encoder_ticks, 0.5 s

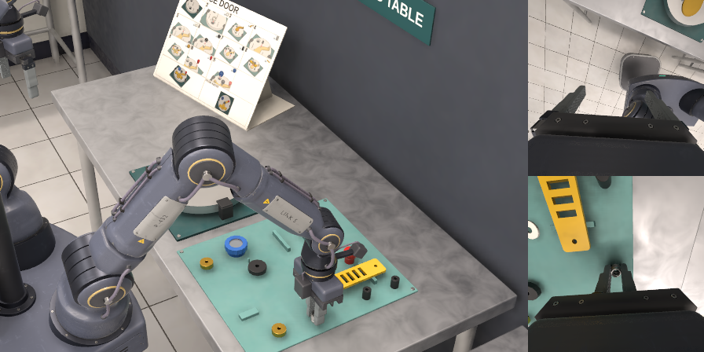R joints 19 25 -17 101 -14 44 -10, 394 -442 18, 0 0 -100, -26 -97 0, 17. L joints -30 -28 -13 107 -26 105 13, 218 311 309, 0 0 -100, 0 -100 0, 110. Torso joints 510. Base. Camera -436 -1137 1172, 56 57 -60, 72 -70 1
2267,2337,1857,3199,1892,2545,1937,17,1708,1733,1898,3266,1752,3246,2193,110,510,0,0,2048

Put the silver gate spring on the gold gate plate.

2211,2278,1857,3197,1876,2621,1981,12,1708,1733,1898,3266,1752,3245,2193,110,511,0,0,2048
